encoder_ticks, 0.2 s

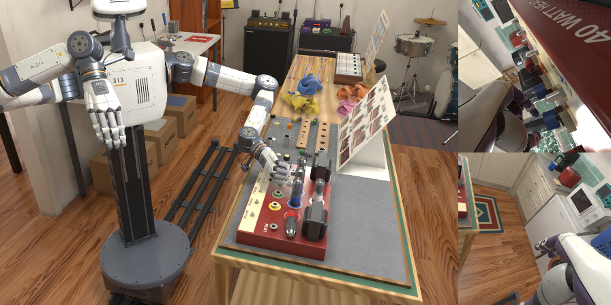R joints 107 45 -72 110 78 -98 62, 523 -167 337, 0 0 -100, 100 0 0, 96, tips 15 -12 123, 21 106 124, 4 106 125, -13 107 122, -28 104 102. L joints 63 58 -82 105 -11 -53 15, 675 338 110, 69 67 -26, -70 71 -2, 11, tips 5 -29 123, 15 -65 125, 6 -45 63, -10 -43 56, -22 -42 51. Torso joints 703. Base. Camera 1399 -341 788, -74 44 -51, 50 86 2
3261,2563,1227,3305,2932,936,2755,96,15,-12,123,21,106,124,4,106,125,-13,107,122,-28,104,102,2768,2711,1114,3248,1919,1442,2217,11,5,-29,123,15,-65,125,6,-45,63,-10,-43,56,-22,-42,51,703,0,0,2048

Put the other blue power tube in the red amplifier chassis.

3261,2562,1227,3304,2932,936,2755,96,15,-12,123,21,106,124,4,106,125,-13,107,122,-28,104,102,2768,2711,1112,3246,1921,1443,2215,0,4,-29,123,15,-65,125,6,-45,63,-10,-43,56,-22,-42,51,702,0,0,2048
